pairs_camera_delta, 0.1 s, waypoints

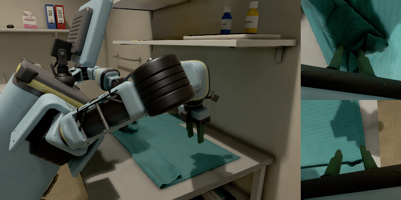R 162 132 753, 15 92 36, 51 24 -83, 42. L -150 124 1114, 1 96 27, 99 -4 12, 33. Base. Camera 1236, 0 -96 -27

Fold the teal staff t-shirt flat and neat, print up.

R: position x=-1 y=+1 z=+0 rotation rx=-0.2 ry=-0.1 rz=+0.2 | L: position x=+0 y=+7 z=+2 rotation rx=-0.1 ry=+0.4 rz=+0.1 | base forward=-1 left=+0 turn_left=+0.0
